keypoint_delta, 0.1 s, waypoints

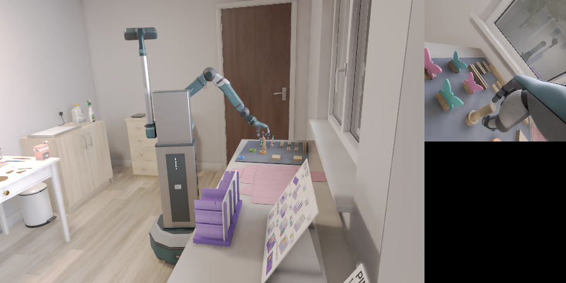R 344 577 2031, 13 99 -10, 99 -14 -6, 21, tips 15 21 125, 16 72 125, 6 44 74. Base. Camera 669, -1 28 96, 100 5 0

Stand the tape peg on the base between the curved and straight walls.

R499501501508498498492500499t500506500i500495500m500500500 B500500500
